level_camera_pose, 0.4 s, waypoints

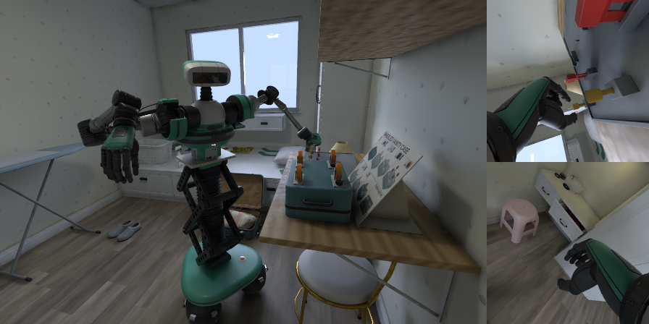R -323 219 614, 1 100 0, 7 0 -100, 42, tips 15 18 125, 21 75 125, 4 76 125, -12 76 122, -28 78 109. L 471 405 1598, 1 57 82, -100 2 0, 15, tips 15 -26 125, 16 -68 126, 6 -43 75, -10 -40 66, -21 -39 60. Base. Camera 1336, -1 30 95, 100 4 0
R419555403501600500507500400042t500500500i500500500m500500500r500500500l500500500 L618601650501557582400502500015t500500500i500500500m500500500r500500500l500500500 B500500500

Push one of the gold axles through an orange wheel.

Rt500500499 L618604650501557582400502500015m500501500
